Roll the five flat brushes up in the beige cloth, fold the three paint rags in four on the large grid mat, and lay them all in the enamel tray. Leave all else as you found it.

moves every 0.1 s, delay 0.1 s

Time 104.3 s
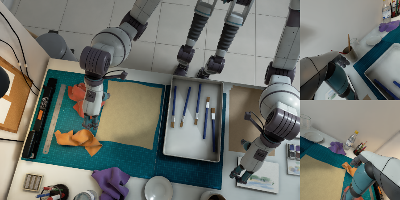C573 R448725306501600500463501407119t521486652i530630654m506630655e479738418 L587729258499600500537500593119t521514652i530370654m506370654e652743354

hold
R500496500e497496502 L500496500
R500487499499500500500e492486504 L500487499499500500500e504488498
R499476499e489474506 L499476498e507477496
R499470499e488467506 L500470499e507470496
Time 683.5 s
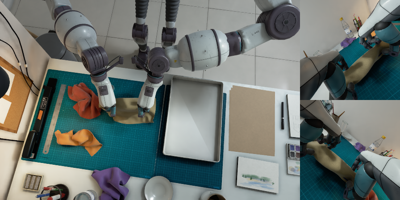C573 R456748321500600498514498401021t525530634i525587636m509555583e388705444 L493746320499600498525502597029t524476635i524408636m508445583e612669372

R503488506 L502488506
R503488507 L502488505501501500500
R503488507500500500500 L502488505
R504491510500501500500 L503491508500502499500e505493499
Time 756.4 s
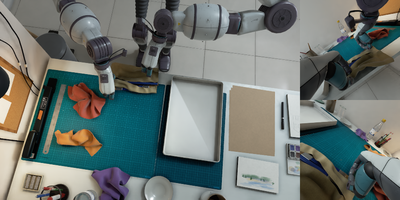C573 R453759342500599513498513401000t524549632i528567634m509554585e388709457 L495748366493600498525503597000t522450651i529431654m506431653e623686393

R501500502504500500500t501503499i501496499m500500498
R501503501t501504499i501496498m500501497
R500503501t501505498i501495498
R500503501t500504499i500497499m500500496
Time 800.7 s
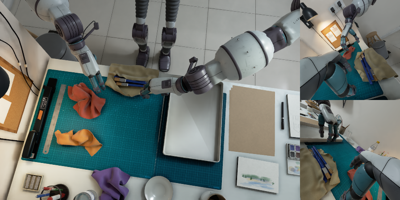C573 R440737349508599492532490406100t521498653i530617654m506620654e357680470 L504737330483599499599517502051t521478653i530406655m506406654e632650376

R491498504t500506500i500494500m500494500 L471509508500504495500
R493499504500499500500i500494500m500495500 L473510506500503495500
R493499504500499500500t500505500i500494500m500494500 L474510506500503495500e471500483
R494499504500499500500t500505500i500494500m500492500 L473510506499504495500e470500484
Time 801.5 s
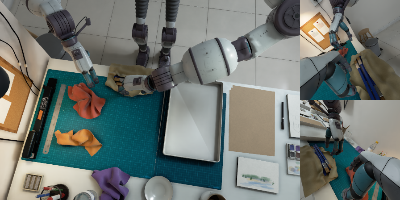C573 R433736353508599492535490407071t521511653i529601654m506604654e352672474 L479745337498600500600502490052t521478653i530406655m506406654e608652362

Rt500503500i500495500m500495500 L495511502499501499500t500499500m500501500
R500500500t500503500i500495500m500495500 L500510500
Rt500505500i500495500m500495500 L501510500
Ri500496500m500495500 L500509500500501500500
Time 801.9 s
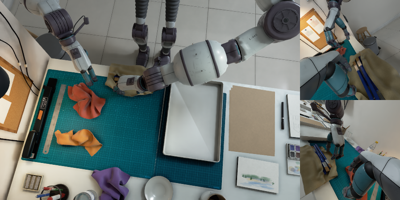C573 R432735354509599492536490407059t521517653i529595654m506598654e351671475 L475749338500600500599500488051t521478653i530406655m506406654e602654360

Rt500504500i500496500m500495500 L499510500
Rt500504500i500496500m500495500 L499510500
Rt500504500m500495500 L500509500
Rt500504500 L501505500
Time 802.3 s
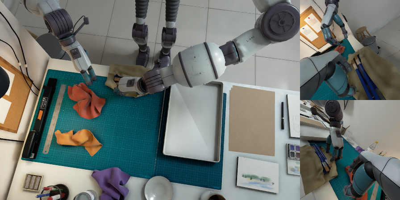C573 R432735354508599492536490407048t521522653i529590654m506592654e351671475 L475754338500600500599500487050t521477653i530406655m506407654e601656361

Rt500501500i501500500m499500500
Rt500504500i500497500m500499500 Li500501500
Rt500501500i501500500 Lt500501500
Rt500502500i500499500m500499500
Ri500502500
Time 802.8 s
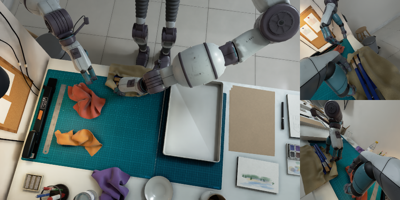C573 R432735354508599492536490407040t521527653i530588654m506588654e351671475 L475754338500600500599500487050t521477653i530406655m506407654e601657361

Ri500501500 Lt500498500i500502500m500501500
Lt501497500
Lt501493499i500505499m500502500
Lt501488498i500508499m500504499
Lt501488498i500509499m500504499
Lt500491498i500506499m500504499
Lt500494499i500506499m500504500
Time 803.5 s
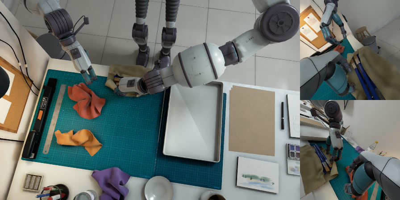C573 R432735354508599492536490407040t521527653i530588654m506588654e351671475 L475754338500600500599500487038t522469652i530411654m506409654e601657361

Lm500504500
Lt500497500i500504500
L500501500500501500500t500497500i500504500m500503500
Lt500497500m500503500
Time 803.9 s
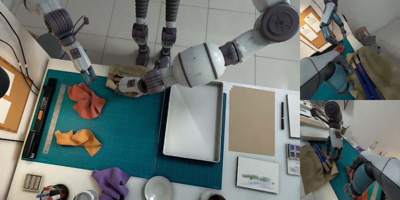C573 R432735354508599492536490407040t521527653i530588654m506588654e351671475 L475755338500600500599500487025t522461651i530418653m506414653e601657361

Lt500497500i500504500m500503500
Lt500497500i500504500m500503500
Lt500497500m500504500
L501501499t500496499i500504499
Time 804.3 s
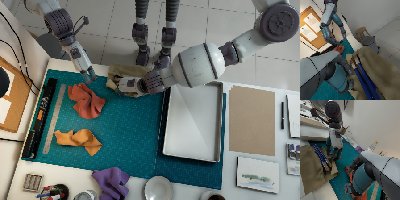C573 R432735354508599492536490407040t521527653i530588654m506588654e351671475 L475755338500600500599500487019t523458651i530421654m506417654e601657361

Lt500496499i500505499m500504500
hold
hold
Lt500498500i500502500m500502500
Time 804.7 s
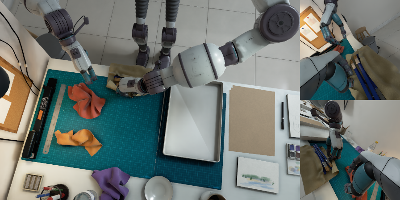C573 R432735354508599492536490407040t521527653i530588654m506588654e351671475 L475755338500600500599500487010t523454650i530425653m506422653e601657361

Li500502500
L500500500t500497500i500502500m500502500
Li500502500m500502500
Lt500497500i500502500m500502500
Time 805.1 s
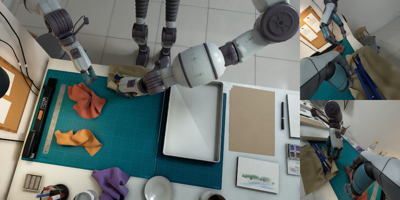C573 R432735354508599492536490407040t521527653i530588654m506588654e351671475 L475755338500600500599500487007t523453651i530427653m506423653e601657361

Li500503500m500502500
Lt499498500m500502500
Lt498507503i500497502m500501501
Lt498504503i500500502m500503501
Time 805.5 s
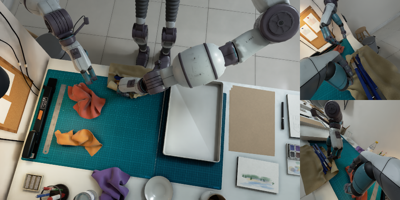C573 R432735354508599492536490407040t521527653i530588654m506588654e351671475 L475754338500600500599500487001t523450651i530430653m506426653e601657361

Lt499502502i500501501m500504501
Lt500496500i500504500m500505500
Lt500495500i500505500m500505500
Lt500495500i500505500m500505500
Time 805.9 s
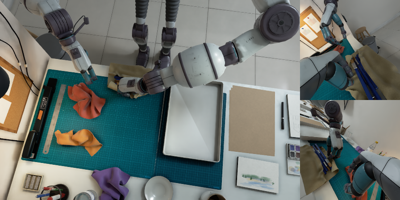C573 R432735354508599492536489407040t521527653i530588654m506588654e351671475 L475754338500600500599500487004t521454653i529430655m506429655e601657361

Lt500495500i500505500m500505500
Li500506499m500506499
Lt500497499i500506499m500507499
Lt501491497i500505498m500503498
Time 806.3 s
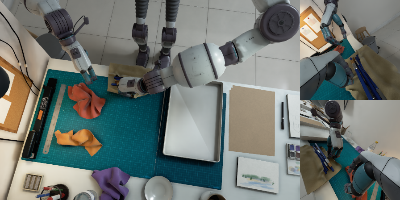C573 R432735354508599492536490407040t521527653i530588654m506588654e351671475 L475754338500600500599500487000t521452655i530434655m506434655e601657361

Lt501486496i500508497m500503498
Lt501480494i500510496m501504497
hold
Lt501483495i499511496
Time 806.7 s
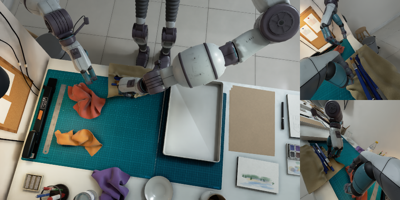C573 R432735354508599492536490407040t521527653i530588654m506588654e351671475 L475754338500600500599500487000t522452654i530435655m505436654e601657361

hold
hold
hold
L501501499
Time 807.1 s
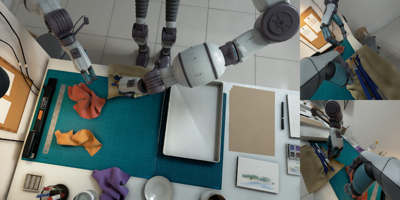C573 R432735354508599492536490407040t521527653i530588654m506588654e351671475 L475754338500600500599500487000t522451654i530434656m506436654e601657361

L501499497
L501498496500500501500e501497499
L501496495
L501496494500499502500
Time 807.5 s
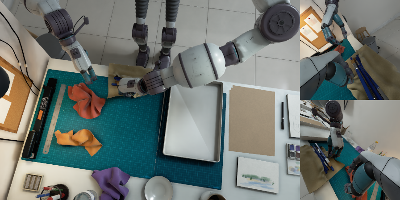C573 R432735354508599492536490407040t521527653i530588654m506588654e351671475 L475753337499600500599501486000t521450654i530434656m506436654e601656361

L500498493
L501500492
L500499492500500501500
L500498492501499502500
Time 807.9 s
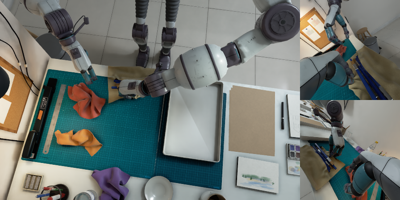C573 R432735354508599492536490407040t521527653i530588654m506588654e351671475 L476752334498600500599502487000t521449654i530434656m506436654e602656361

L500499492
L501499491500499501500
L500499492
hold
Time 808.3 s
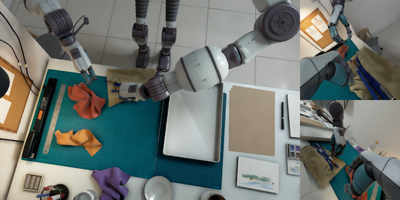C573 R432735354508599492536489407040t521527653i530588654m506588654e351671475 L475752331496600501599505488000t521449654i530435655m506436654e602657361

L500500499500500501500
hold
hold
hold
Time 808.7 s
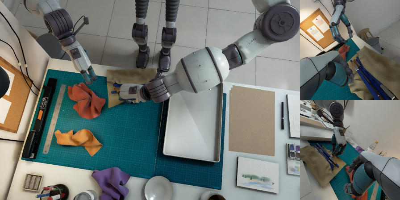C573 R432735354509599492536490407040t521527653i530588654m506588654e351671475 L476751330495600501599505489000t521448654i530436655m506436654e602658362

hold
hold
hold
hold
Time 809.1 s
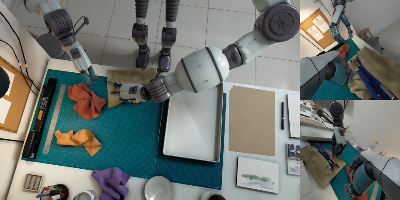C573 R432735354508599492536490407040t521527653i530588654m506588654e351671475 L476751330494600500599506489000t521448654i530436655m506436654e602658362

hold
hold
hold
hold
